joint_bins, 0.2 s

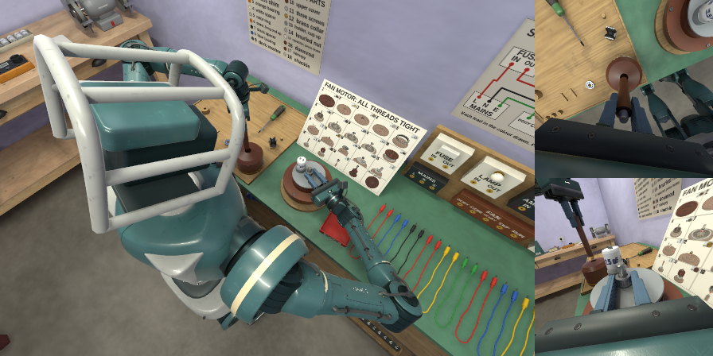R joints 47 50 -85 96 9 29 -136, 449 -54 132, 29 95 -7, 96 -29 0, 25. L joints 108 56 -104 120 -81 86 23, 388 219 249, -1 0 -100, -63 -78 0, 23. Torso joints 448. Base. Camera -10 -288 928, 36 37 -85, 67 -74 -3

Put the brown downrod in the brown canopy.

128 128 128 128 128 128 128 36 126 127 127 127 126 126 129 26 128 128 128 128
